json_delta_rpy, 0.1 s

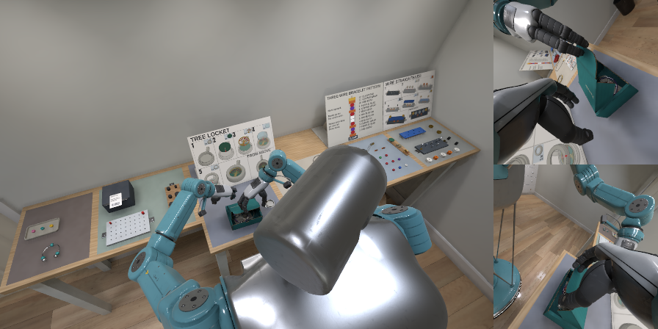R 405 -27 155, -18 0 -98, 5 100 0, 60, tips 15 9 125, 21 84 125, 4 84 125. L 516 73 109, 26 -1 -97, -1 100 -1, 60, tips 15 -9 124, 21 -84 125, 4 -84 125. Base. Camera -36 188 966, 61 -25 -75, -38 -93 0

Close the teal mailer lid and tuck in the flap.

{"left": {"position": {"x": 4.3, "y": -18.3, "z": -5.2}, "rotation": {"roll": -0.2, "pitch": 1.6, "yaw": 0.1}}}
